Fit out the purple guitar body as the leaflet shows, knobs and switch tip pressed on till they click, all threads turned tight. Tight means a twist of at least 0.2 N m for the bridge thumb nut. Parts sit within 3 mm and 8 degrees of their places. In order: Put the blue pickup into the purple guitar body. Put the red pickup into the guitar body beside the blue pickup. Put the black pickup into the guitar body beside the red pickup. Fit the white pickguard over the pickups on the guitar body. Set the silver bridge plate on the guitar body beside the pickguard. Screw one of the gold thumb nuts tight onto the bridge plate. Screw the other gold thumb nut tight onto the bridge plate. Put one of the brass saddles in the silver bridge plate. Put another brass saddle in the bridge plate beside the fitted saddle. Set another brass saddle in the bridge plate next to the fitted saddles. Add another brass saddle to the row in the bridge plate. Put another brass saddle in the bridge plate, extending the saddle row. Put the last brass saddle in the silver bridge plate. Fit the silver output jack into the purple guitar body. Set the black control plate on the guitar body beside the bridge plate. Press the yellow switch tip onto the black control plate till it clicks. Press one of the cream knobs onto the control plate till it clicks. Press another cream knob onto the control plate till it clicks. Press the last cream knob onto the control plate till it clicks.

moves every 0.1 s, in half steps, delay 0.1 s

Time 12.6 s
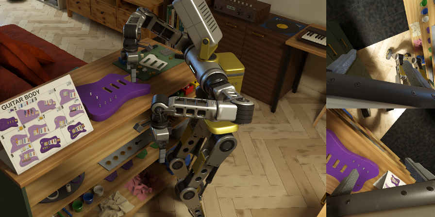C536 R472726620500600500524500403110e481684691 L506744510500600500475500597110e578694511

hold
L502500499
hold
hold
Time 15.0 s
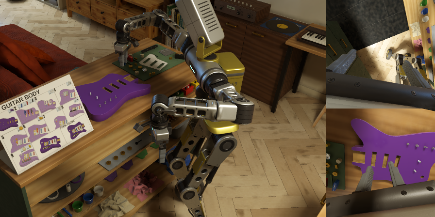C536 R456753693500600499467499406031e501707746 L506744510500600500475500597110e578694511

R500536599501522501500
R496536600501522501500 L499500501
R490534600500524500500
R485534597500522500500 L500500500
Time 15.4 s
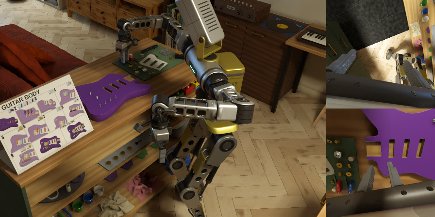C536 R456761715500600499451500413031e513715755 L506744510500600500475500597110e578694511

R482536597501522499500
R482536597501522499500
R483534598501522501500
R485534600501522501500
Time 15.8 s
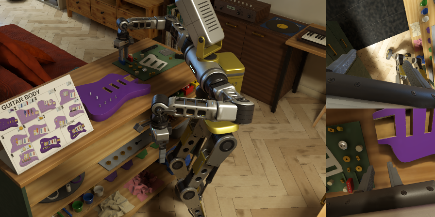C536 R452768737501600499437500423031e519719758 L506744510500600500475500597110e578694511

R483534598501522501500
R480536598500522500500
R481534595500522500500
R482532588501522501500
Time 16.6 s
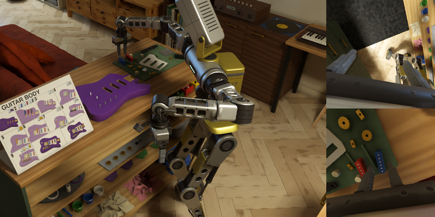C536 R445782775500600499417500445031e515720756 L506744510500600500475500597110e578694511

R497500505
R500500500501500499500
hold
R499502499
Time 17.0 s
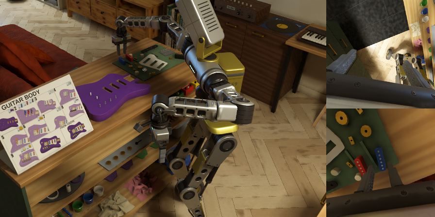C536 R445782776500600500416500446031e513719756 L506744510500600500475500597110e578694511

R500512497
R502526496
R502536496
R500538497
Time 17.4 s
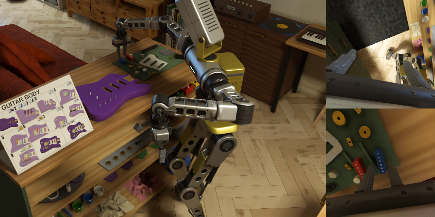C536 R445786776500600500416500446031e513719755 L506744510500600500475500597110e578694511

R500534500
R500526500
R500514500
hold
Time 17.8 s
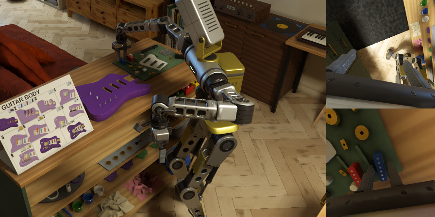C536 R445793775500600500416500446031e512721755 L506744510500600500475500597110e578694511

R500500500
R500500500500500500469
hold
hold
hold
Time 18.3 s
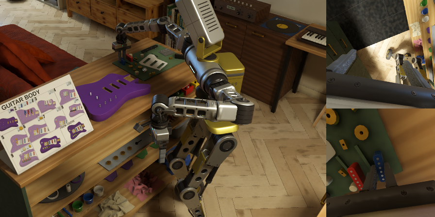C536 R445793775500600500416500446017e512721755 L506744510500600500475500597110e578694511

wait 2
R500484500
R500464497
R499448490 L500500500
R497442476500498500500
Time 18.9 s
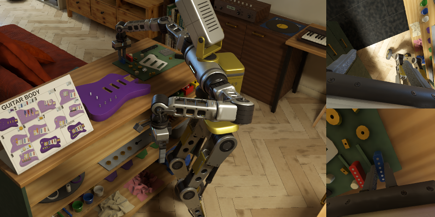C536 R445789775500600500416500446017e513720755 L506744510500600500475500597110e578694511

R492448446500494500500
R489460419499492499500
R490470405499492499500 L501500499
R489474400500492500500
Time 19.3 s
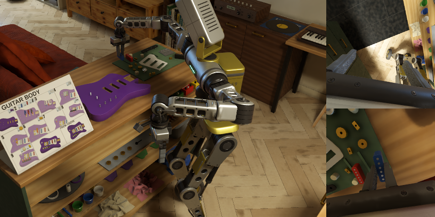C536 R443779764500600500418500443017e515719756 L506744510500600500475500597110e578694511

R489482400500492500500 L500500500
R487488399500490500500
R489494397499490499500e468486483
R487496396499492499500e464478478
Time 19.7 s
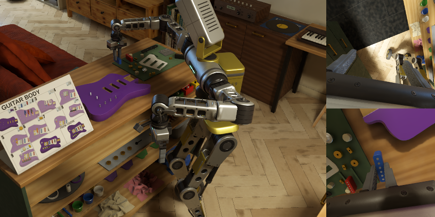C536 R441774742500600501422501437017e512717755 L506744510500600500475500597110e578694511

R487496396499492501500
R487498396499490501500
R489500397500490500500
R487504396500492500500
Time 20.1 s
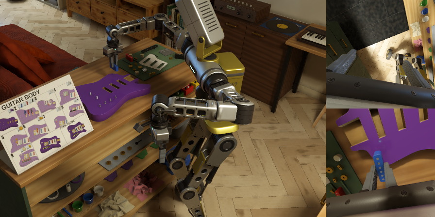C536 R438774719500600500427500432017e503714749 L506744510500600500475500597110e578694511

R486508397499492501500
R487512399499490499500
R490514407499492499500
R489516419499494501500e460492452
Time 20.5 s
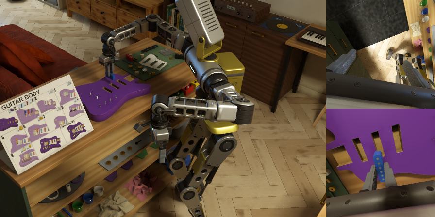C536 R436775696501600501431501427017e492712739 L506744510500600500475500597110e578694511

R492512440499494501500
R495506459
R500504479
R499502493
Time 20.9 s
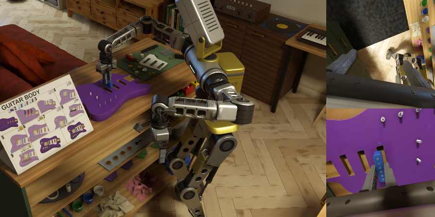C536 R434778682500600500434500425017e485711731 L506744510500600500475500597110e578694511

hold
hold
R500508500
R499518501
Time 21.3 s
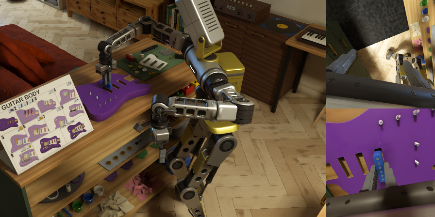C536 R434778681500600500434500425017e485711730 L506744510500600500475500597110e578694511

R499522501500498500500
R500522500
R500518500500500500500
R500514500
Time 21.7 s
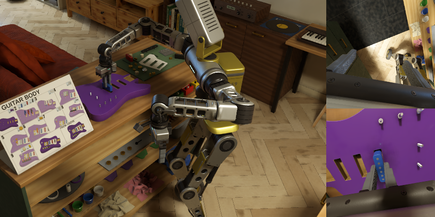C536 R434783681500600500435500424017e484713730 L506744510500600500475500597110e578694511

R500514500
R500516500
R500516500
R500514500
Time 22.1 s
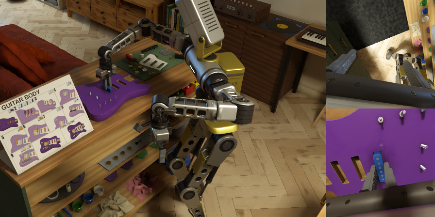C536 R434786681500600500435500424017e484714730 L506744510500600500475500597110e578694511

R500508500
hold
hold
R500502500500500500510
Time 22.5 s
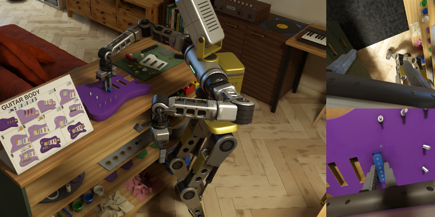C536 R434788681500600500435500424017e484715729 L506744510500600500475500597110e578694511

R500502500500500500508
hold
hold
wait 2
R501482501
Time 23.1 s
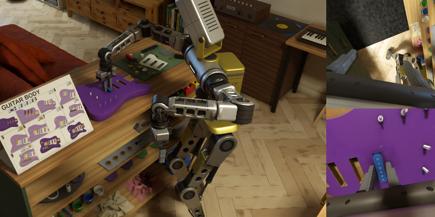C536 R434788681500600500435500424025e484715729 L506744510500600500475500597110e578694511

R501464501
R502450511
R506446527500502500500
R512458559500504500500
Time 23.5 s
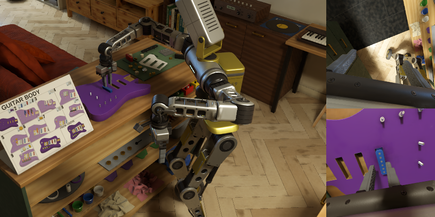C536 R434780683500600500435500424025e485713731 L506744510500600500475500597110e578694511

R518474586500504500503
R520484600500506500500e554502557
R521488602501506499500e554504551
R523492600501506499500e557510548
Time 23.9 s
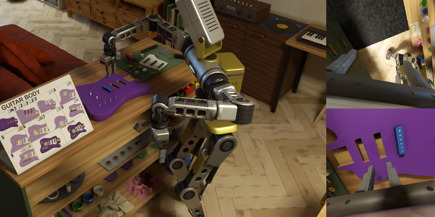C536 R438774702500600500432500427028e495712742 L506744510500600500475500597110e578694511

R521496602500506500500e554512543
R520498603500506500500
R521500602500506500503
R523502603501506499500
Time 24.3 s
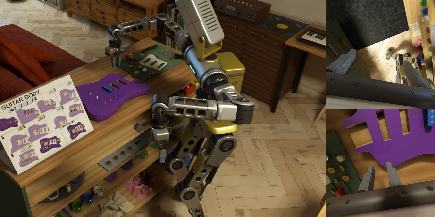C536 R442773724500600499428500430028e507715752 L506744510500600500475500597110e578694511

R521506605501506499500
R521508602500504500500
R521510602501504501500
R521510602503506500500
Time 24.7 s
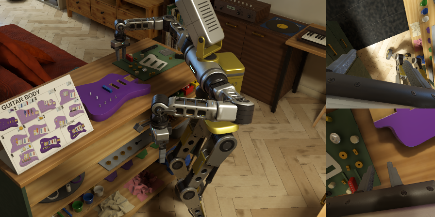C536 R447775747500600499426500433031e518719757 L506744510500600500475500597110e578694511

R521512602501506499500
R519516599500506500500
R521520599500506500500
R520520592500506500500
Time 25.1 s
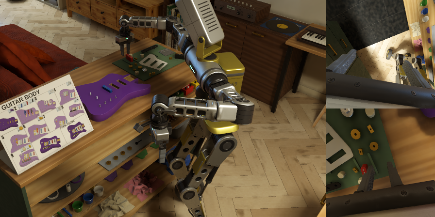C536 R452778770500600499423500436031e523721759 L506744510500600500475500597110e578694511

R518518580
R511514560503502500500
R505510541503502500500
R503504521
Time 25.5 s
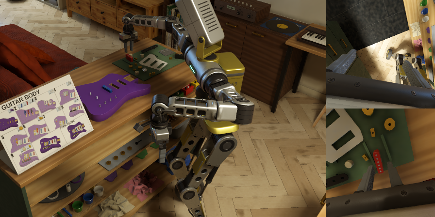C536 R455781786500600500421500439031e522721759 L506744510500600500475500597110e578694511

hold
R501500501
R499500499
hold
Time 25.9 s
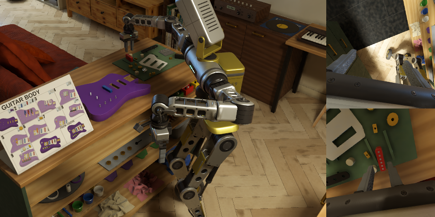C536 R456782787500600500421500439031e521721759 L506744510500600500475500597110e578694511

hold
hold
R499502499
hold
hold
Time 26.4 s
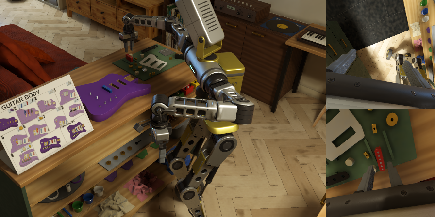C536 R455782787500600500421500439031e521721759 L506744510500600500475500597110e578694511

hold
R500512500
R500526500
R500536500
R500540500
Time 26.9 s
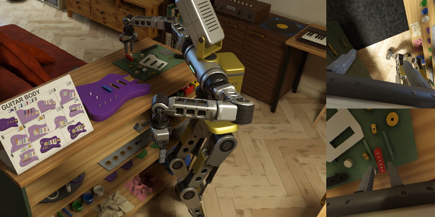C536 R455785787500600500421500439031e521721759 L506744510500600500475500597110e578694511

R500536500
R500528500
R501516501
R501504501500502500500
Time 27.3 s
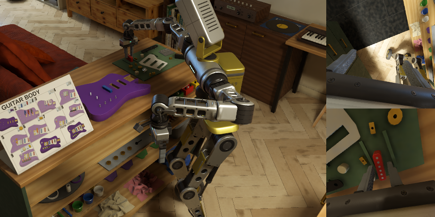C536 R455793787500600500421500439031e519722758 L506744510500600500475500597110e578694511

hold
R499500499500500500469
hold
R500500500
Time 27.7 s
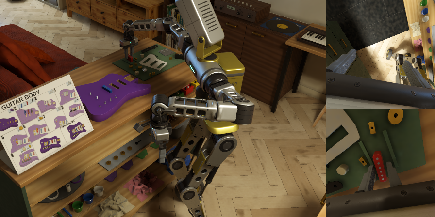C536 R455793787500600500420500439017e519722758 L506744510500600500475500597110e578694511

hold
hold
R501500501
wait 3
R500482500
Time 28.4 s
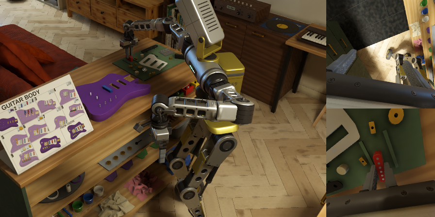C536 R455793787500600500421500439017e519722758 L506744510500600500475500597110e578694511

R500464497
R499448487 L500500500
R496440474500498500500
R490448444500496500500
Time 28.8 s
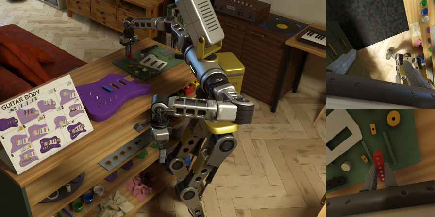C536 R455786786500600500421500439017e521721759 L506744510500600500475500597110e578694511

R488462417500494500500
R486470403500494500500
R487474399499494499500
R487482399499494499500
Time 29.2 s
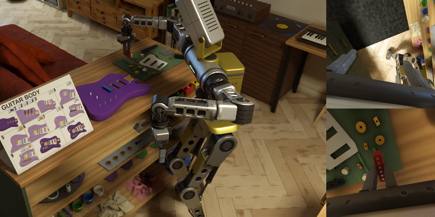C536 R453777770500600501423500436017e524721760 L506744510500600500475500597110e578694511

R486488397499494501500
R485492396499494501500
R486496394499494499500
R486498394499494499500
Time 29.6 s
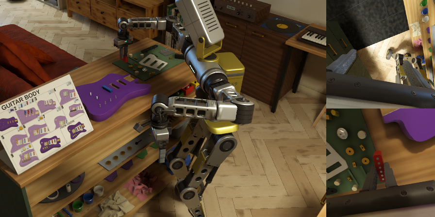C536 R450774747499600501426500433017e521720759 L506744510500600500475500597110e578694511

R485498396500492500500
R485500396500492500500e453482478 Le500500500
R485504396499494499500
R485508396499494501500
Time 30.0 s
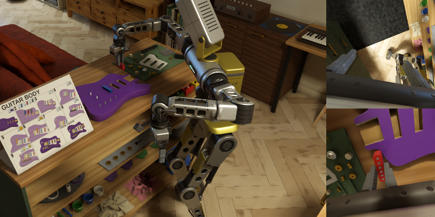C536 R447774724500600501430501429017e512718755 L506744510500600500475500597110e578694511

R487516399499494501500
R490516407500494500500
R488516417500494500500
R491512436
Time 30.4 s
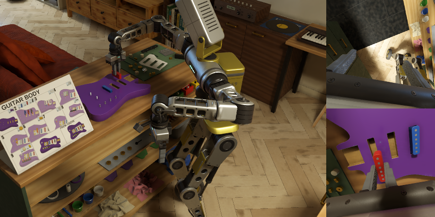C536 R444776702500600501433501426017e500716747 L506744510500600500475500597110e578694511

R493508456497498500500
R497504479
hold
hold
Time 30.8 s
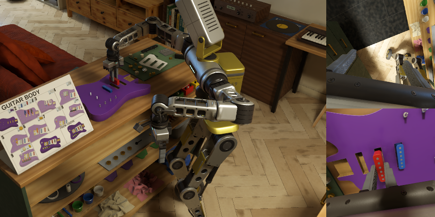C536 R442779691500600500434500424017e494716741 L506744510500600500475500597110e578694511

hold
R500500500
hold
R500510500
R500526500
R500532500e497500497
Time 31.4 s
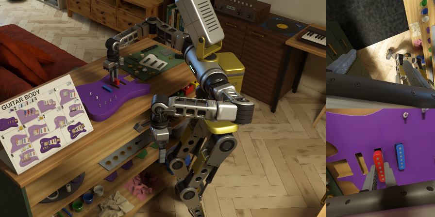C536 R443779691500600500435500424017e494716742 L506744510500600500475500597110e578694511

R500522500e499498499
R499514501
R500516500
R500518500
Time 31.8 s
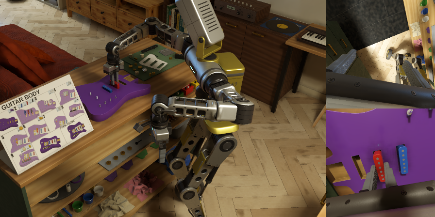C536 R443785691500600500435500424017e493717741 L506744510500600500475500597110e578694511

R500516500
R500512500
hold
hold
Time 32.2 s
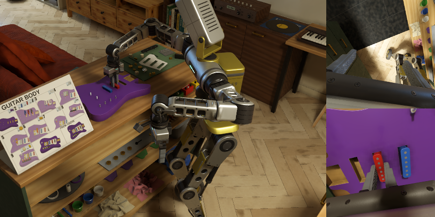C536 R443788691500600500435500424017e493718741 L506744510500600500475500597110e578694511

R500502500500500500510
R500502500500500500508
hold
R501500501
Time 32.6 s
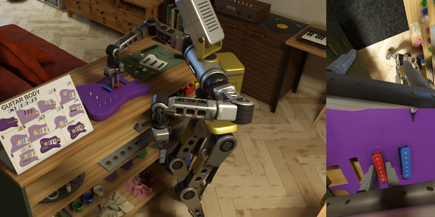C536 R442788691500600500435500424025e493718741 L506744510500600500475500597110e578694511

hold
hold
hold
R500482500
R500462500
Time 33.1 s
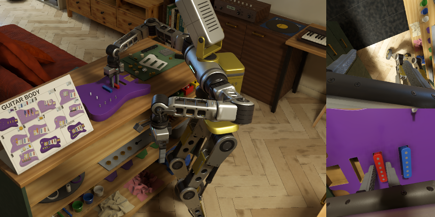C536 R443788692500600500435500424025e493718741 L506744510500600500475500597110e578694511

R507448507500506500500
R515446516500512500500
R529460533500522500500
R541478546500532500500
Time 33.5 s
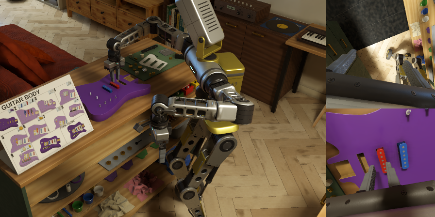C536 R444778693500600500431500427025e496715743 L506744510500600500475500597110e578694511

R547488552500536500500
R547490552500536497503
R544492555501536499500
R539492559500536500500
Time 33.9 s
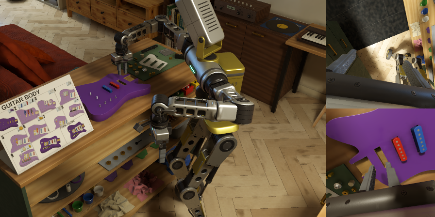C536 R454774704500600500415500447026e507717752 L506744510500600500475500597110e578694511

R535496563500536500500
R529498565501536499500
R527500567501536499500
R527500567500536500500
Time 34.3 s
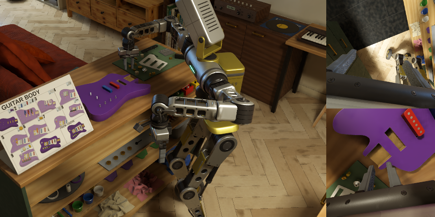C536 R462773718500600500404500473028e521720759 L506744510500600500475500597110e578694511

R530500567500536500500
R532500565500536500500
R536502561501536499500e558522507
R541500557501536499500
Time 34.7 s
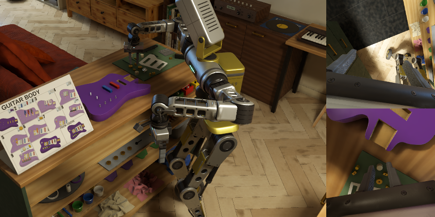C536 R468773733500600500400500501028e534724762 L506744510500600500475500597110e578694511

R542500556500536500500
R545500556500536500500
R545500556501536499500
R547500555501536499503e554520494
